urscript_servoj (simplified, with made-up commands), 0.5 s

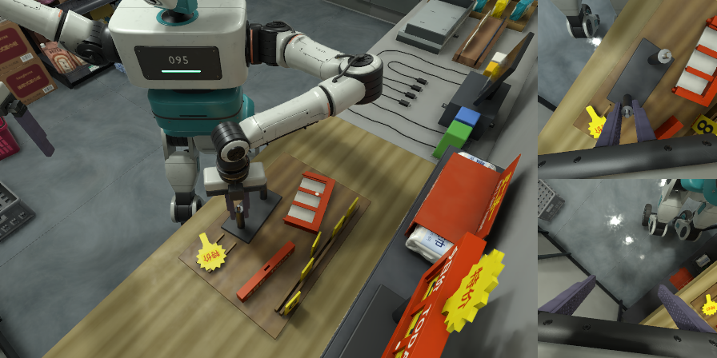R joints -14 129 29 106 -51 89 -149, 382 -335 261, 0 0 -100, 0 100 0, 128. L joints 107 37 -106 106 -79 81 -106, 439 150 88, 0 0 -100, -15 99 0, 22. Torso joints 294. Base. Camera 868 224 796, -60 0 -80, 0 100 0
right: servoj([-0.2371, 2.2585, 0.5015, 1.8518, -0.8815, 1.5483, -2.6092])
right: rq_move(0)
left: servoj([1.8615, 0.6497, -1.8436, 1.8455, -1.3732, 1.4180, -1.8454])
left: rq_move(212)
set_torso([0.294])
set_base([0.000, 0.000, 0.0000])

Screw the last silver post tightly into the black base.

right: servoj([-0.2375, 2.2567, 0.5003, 1.8539, -0.8830, 1.5466, -2.6088])
left: servoj([1.8246, 0.6541, -1.7999, 1.8474, -1.4007, 1.4484, -2.8420])
left: rq_move(192)
set_torso([0.295])
